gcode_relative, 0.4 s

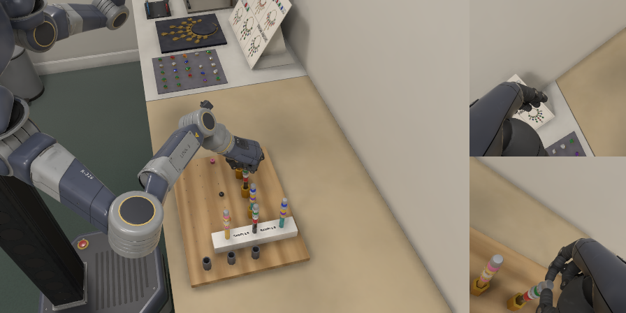R 572 -137 149, 3 5 -100, 100 -8 3, 3, tips 17 34 106, 19 58 108, 6 44 63, -10 42 56, -22 41 51. L 505 338 417, 0 0 -100, -100 0 0, 96, tips 15 12 123, 21 -106 124, 4 -106 125, -13 -107 122, -28 -104 102. Base. Camera 390 -814 974, 14 65 -74, 97 -23 -1

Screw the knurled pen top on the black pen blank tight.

T1 G91 G1 X0.1 Y-0.8 Z0.6 A0.1 B0.1 C-45.9 S0.0
T2 G91 G1 X0.3 Y0.3 Z-0.2
